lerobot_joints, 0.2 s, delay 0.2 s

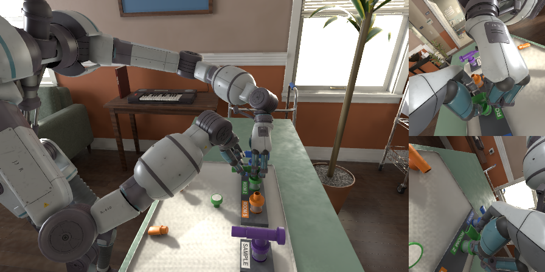R joints 52 18 -35 103 45 -73 -58, 722 34 112, 49 -1 -87, -1 100 -2, 11, tips 23 36 153, 24 78 154, 9 56 78. L joints 96 32 -89 77 108 -54 -50, 771 31 108, -4 -1 -100, -9 100 -1, 19, tips 19 -38 153, 30 -75 155, 6 -79 154. Torso joints 485. Base. Camera 702 -713 592, -14 89 -43, 99 14 -3
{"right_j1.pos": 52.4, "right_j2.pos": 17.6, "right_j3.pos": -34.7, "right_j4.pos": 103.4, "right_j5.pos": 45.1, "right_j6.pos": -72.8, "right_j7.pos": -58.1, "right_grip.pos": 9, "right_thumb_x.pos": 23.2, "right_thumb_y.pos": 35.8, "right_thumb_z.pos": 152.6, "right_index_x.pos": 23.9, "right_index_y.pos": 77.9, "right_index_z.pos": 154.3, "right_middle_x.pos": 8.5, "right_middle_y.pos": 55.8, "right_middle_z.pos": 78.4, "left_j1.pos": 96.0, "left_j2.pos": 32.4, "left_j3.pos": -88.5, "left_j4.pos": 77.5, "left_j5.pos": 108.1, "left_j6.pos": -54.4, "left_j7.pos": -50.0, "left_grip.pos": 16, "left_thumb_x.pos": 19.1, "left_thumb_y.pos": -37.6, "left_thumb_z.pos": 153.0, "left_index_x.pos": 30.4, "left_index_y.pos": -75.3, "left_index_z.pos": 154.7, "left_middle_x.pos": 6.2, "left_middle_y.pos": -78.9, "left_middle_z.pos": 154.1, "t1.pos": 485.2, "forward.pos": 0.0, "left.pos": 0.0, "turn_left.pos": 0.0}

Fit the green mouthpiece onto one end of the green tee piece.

{"right_j1.pos": 53.4, "right_j2.pos": 17.7, "right_j3.pos": -34.8, "right_j4.pos": 102.0, "right_j5.pos": 46.9, "right_j6.pos": -72.7, "right_j7.pos": -60.1, "right_grip.pos": 0, "right_thumb_x.pos": 24.0, "right_thumb_y.pos": 61.1, "right_thumb_z.pos": 145.1, "right_index_x.pos": 27.5, "right_index_y.pos": 53.5, "right_index_z.pos": 145.6, "right_middle_x.pos": 8.5, "right_middle_y.pos": 56.0, "right_middle_z.pos": 78.3, "left_j1.pos": 95.9, "left_j2.pos": 33.0, "left_j3.pos": -89.0, "left_j4.pos": 78.9, "left_j5.pos": 107.0, "left_j6.pos": -53.1, "left_j7.pos": -47.7, "left_grip.pos": 4, "left_thumb_x.pos": 24.1, "left_thumb_y.pos": -67.0, "left_thumb_z.pos": 143.4, "left_index_x.pos": 29.0, "left_index_y.pos": -56.2, "left_index_z.pos": 148.0, "left_middle_x.pos": 6.5, "left_middle_y.pos": -69.4, "left_middle_z.pos": 150.2, "t1.pos": 485.2, "forward.pos": 0.0, "left.pos": -0.1, "turn_left.pos": 0.0}
